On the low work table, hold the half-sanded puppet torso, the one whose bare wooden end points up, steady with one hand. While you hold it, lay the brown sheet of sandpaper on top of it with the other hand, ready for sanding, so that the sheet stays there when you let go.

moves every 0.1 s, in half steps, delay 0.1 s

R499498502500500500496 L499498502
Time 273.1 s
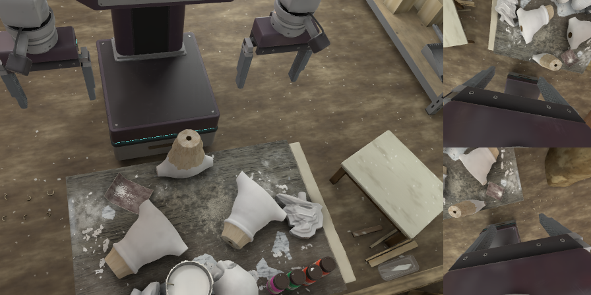C559 R445653360500600500403500474110e441557418 L547649380500600500403500474110e537559440

R502504501501502498500 L497504501496504501500
R504514499499506496491 L492514497490510503500
R508526496498508493500 L489524494485518507500
R510532495499510491492 L486530493480524510500
R511538493499514489500 L482534492475526510500
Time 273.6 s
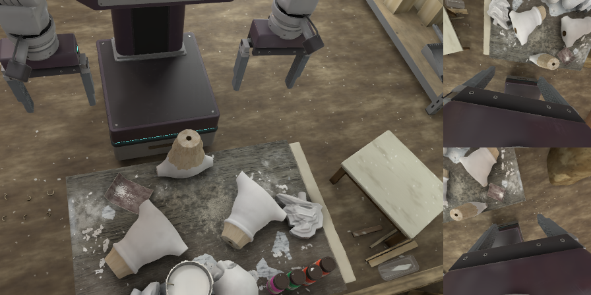C559 R446657359504600500402504478093e441558416 L545653379496600492401495484110e537558441

R511542493498516489493 L482534492475526510500
R513546492498516489500 L482534492475526510500
R513546492498514489493 L482534492475526510500
R513546492498514487500 L484534492476526509500
R513546492498516487493 L482534492476526509500
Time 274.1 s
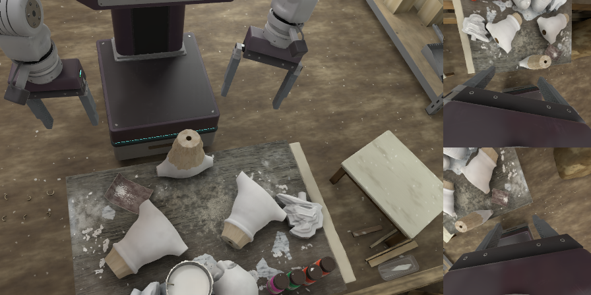C559 R449669357514599498401514492079e440563410 L540663377482595473402485510110e539557443

R513546492498516487500 L481534493475526510500
R513546492498516487492 L481532493475526510500
R513546492498516487500 L483532494475526510500
R513546492498516489493 L481532493475528510500
R513544492498516489500 L482532492473528510500
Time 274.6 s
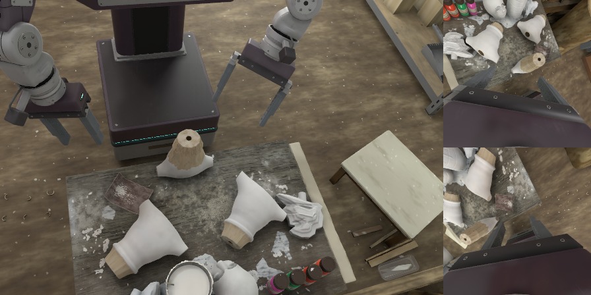C559 R453682354525597494404526506057e437570403 L535673375466585460409481537110e545562438

R513544492498516487493 L481532493474526508500
R513544492498516487500 L481532493474526508500
R512546489498516487493 L481530493475526510500
R512546489498516487500 L482530496475526510500
R512544489498516489493 L480530495473526510500
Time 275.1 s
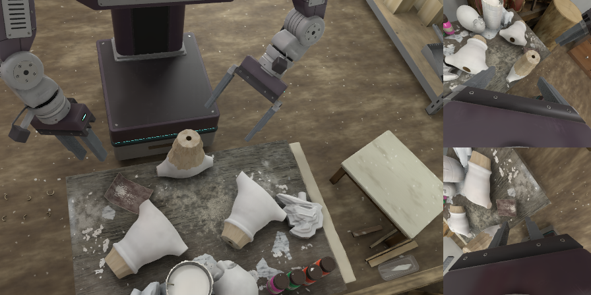C559 R457695352535593489409537520043e435578397 L530682373448571452422485561110e553573430

R511542491498514489500 L480532497475526510500
R511540491498514489496 L480532497476526509500
R511536493498512489500 L482532498476526509500
R508528494499510491500 L484530499478524509500
R506520496500508494500 L487524500483520507500
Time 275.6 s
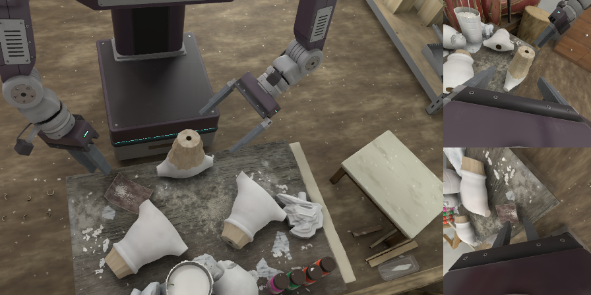C559 R460706349543589483417546531032e433589392 L525691371431555453441495581110e561591423

R505514498499506496500 L491514501488514504500
R503508499499504497500 L493506502492506504500
R501504498498502499497 L497504501495502502500
R500500500498502499497
R501498503500500500497
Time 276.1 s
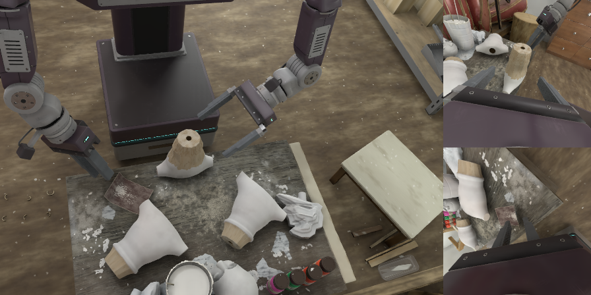C559 R460709348544588481419548534029e433593390 L523694371425548455449500586110e564601421

hold
hold
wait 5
R499498502 L499496502
hold
hold
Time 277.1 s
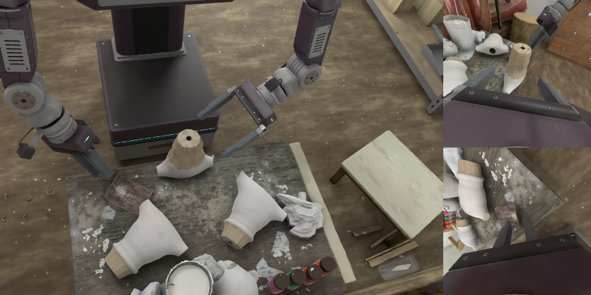C559 R461709349544588481419548534029e433593390 L523694371425548455448500586110e564601421

R502500501500500500495 L496502499
R510516497 L481514489500502500500
R519532494499502497496 L461526478
R522536493 L443536468
R517532493 L438540464
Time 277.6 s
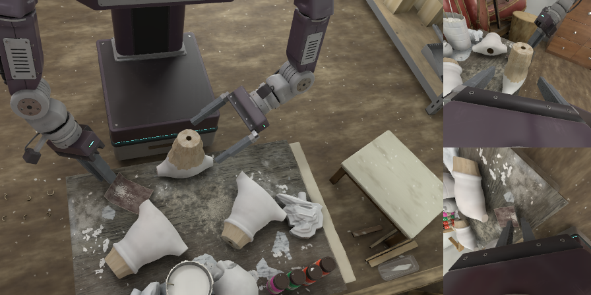C559 R463714348545587481420549534022e434596389 L517698368424548456449500586110e561604418

R514528496 L447534471
R514522496 L463522479
R510512497 L479512488
R503506499 L489506494
R500500500
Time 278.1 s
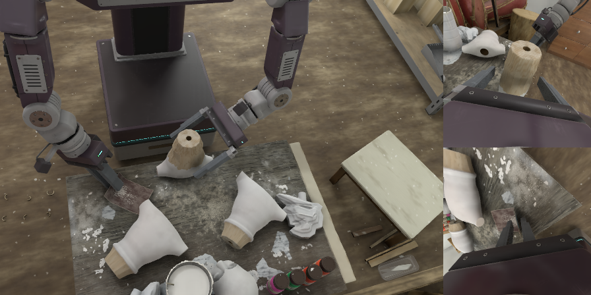C559 R467720346545587481420549534022e436603387 L507705362425548456449500586110e551612414

hold
R499498502500500500479 L499498502500500500460
L499498502500500500460
L499498502500500500460
R502498501 L499498502498500499460
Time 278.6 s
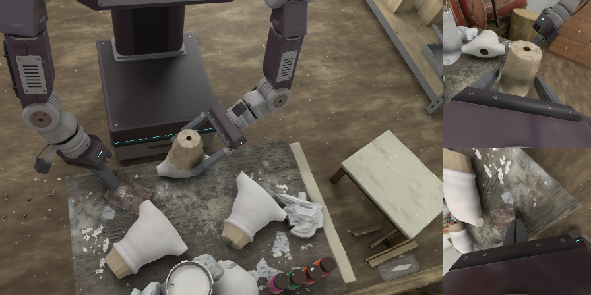C559 R466720346545587481420549534002e436603387 L506705361425548456449500586076e551612413

L500500500498500499490
L500500500500500500490
L500500500500500500490
hold
hold
hold
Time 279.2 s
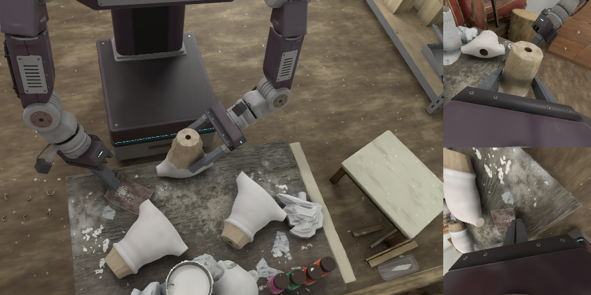C559 R467720346545587481420549534002e437603387 L506705362424548456449499586074e551612413

hold
R487476506 L500502500
R477450511 L500504500
R477426511
R484418509
R491430507
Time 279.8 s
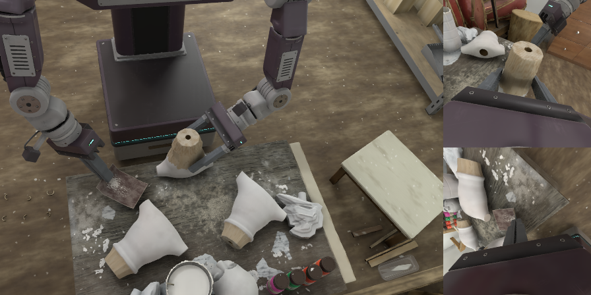C559 R463709348545587480420549534002e434595389 L506705362424548456450499586074e551613413

R496452505
R499474504
R499490502
hold
hold
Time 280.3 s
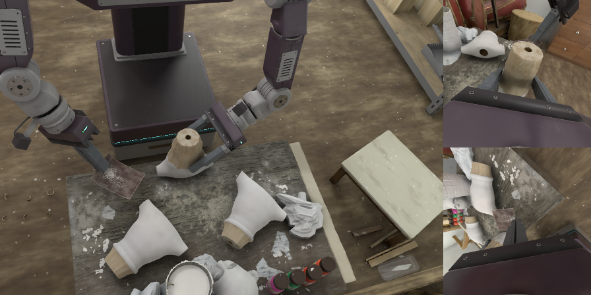C559 R461700348545587481420549534002e433585393 L506705362424548456449499586074e551613413

hold
R508470503499502502500
R513440506499504502500
R521416512500506500500
R528404516501508498500
R547410523502510501500
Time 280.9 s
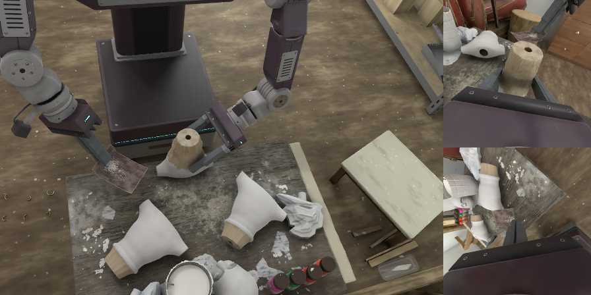C559 R464689349544587479421549537002e436576398 L506705362424548456450499586074e551613413

R565428533502510501500
R585456542501508498500
R596482546501508498500
R599498549500506500500
R597502549500506500500
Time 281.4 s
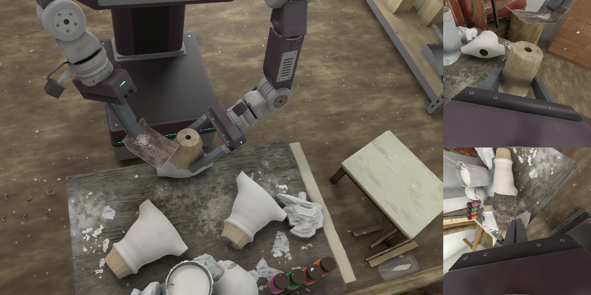C559 R482674358541588476424548544002e447562411 L506705362424548456449499586074e551613413

R583510541501506498500
R563520532501504498500
R534528518 L500504500
R510528508
R501518503
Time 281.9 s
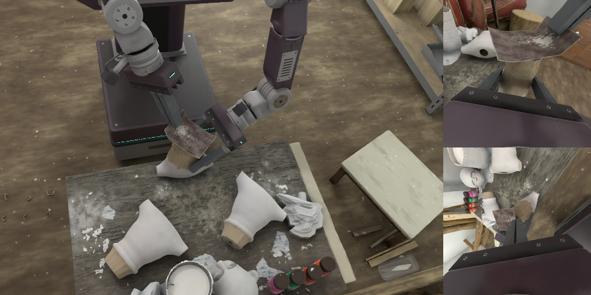C559 R501678368540588474426548547002e460563414 L506705362424548456449499586074e551613413

hold
R498500499500502500500
hold
hold
R500498500500500500524
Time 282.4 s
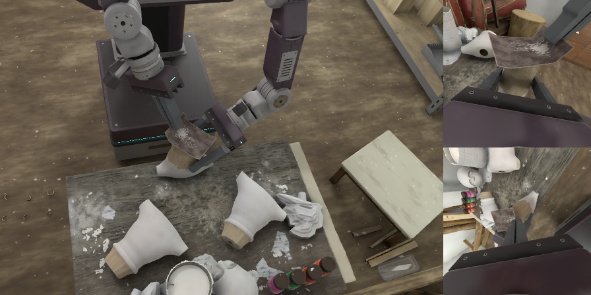C559 R502681368540588474426548547002e461565413 L506705362424548456449499586074e551613413

hold
hold
R499500502
R497496503
R491480507
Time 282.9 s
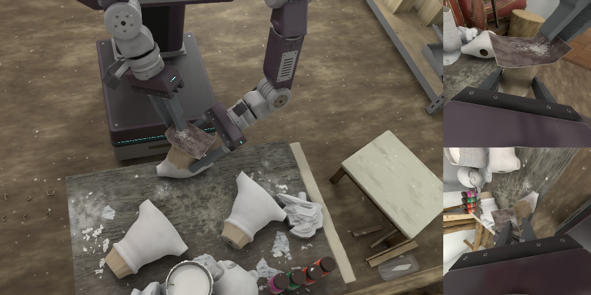C559 R502680368540588474426548547026e461565413 L506705361424548456449499586074e551613413

R480462514500500500517
R462450525
R445448536500500500519
R439452542
R439458540500500500508
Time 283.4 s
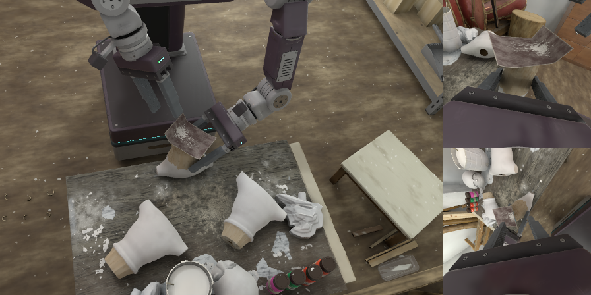C559 R494671373540587473426548547062e454557421 L506705361424548456449499586074e551613413

R451468532
R466478524
R483490513
hold
hold
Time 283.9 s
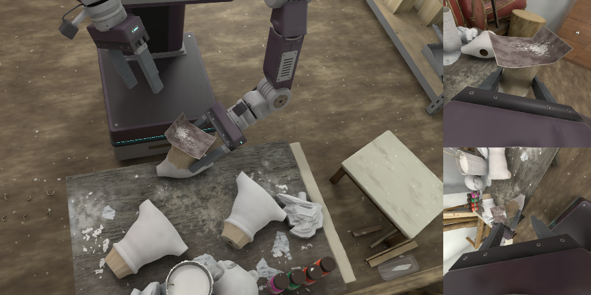C559 R483663380541587473426549547070e446550432 L506705362424548456449499586074e551613413

hold
R499498502
hold
L500504500499500497536
hold
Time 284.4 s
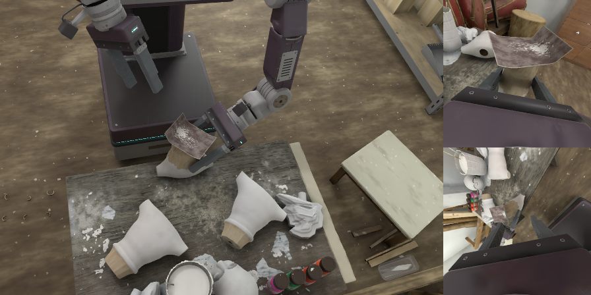C559 R483663380540587473426548547070e446550432 L506705361424548456449499586074e551613413

hold
hold
hold
hold
L510492508
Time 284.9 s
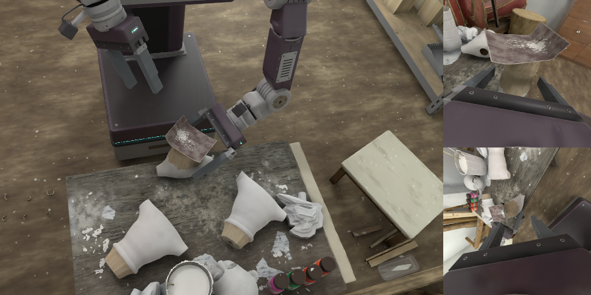C559 R483663380540588473426548547070e446550432 L506705361424548456449500586110e551613413

L528482516
L548468527
L561458538
L568454543
L568456541
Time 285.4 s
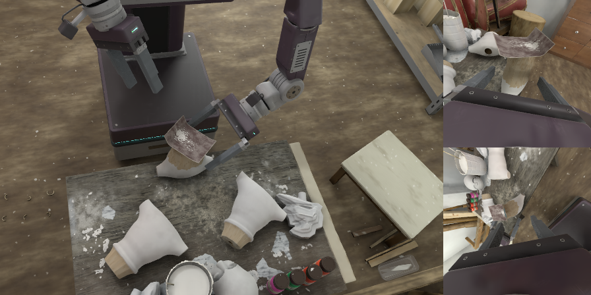C559 R483663380540588473426548547070e446550432 L515699367425548455449500586110e558607417

L558462535
L541472527
L524482517
L510492508
hold
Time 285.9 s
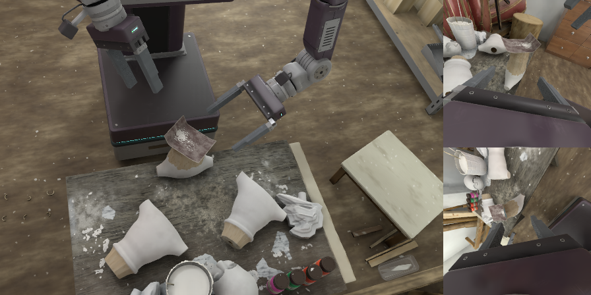C559 R483663380540588473426548547070e446550432 L529691375425548455449500586110e568599424

hold
hold
hold
hold
hold
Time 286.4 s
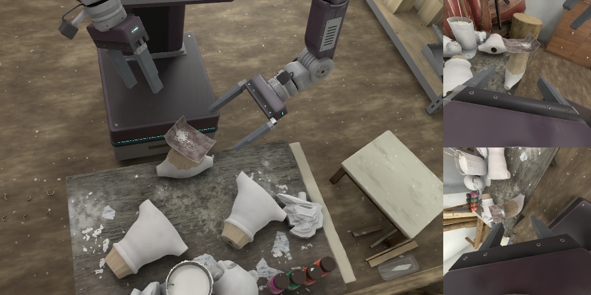C559 R483663380540588473426548547070e446550432 L529691375424548456449500586110e568598424

hold
hold
hold
hold
hold
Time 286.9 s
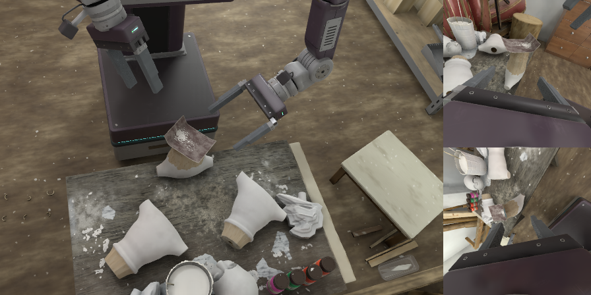C559 R483663380540588473426548547070e446550432 L529691375424548456449500586110e568598424

done
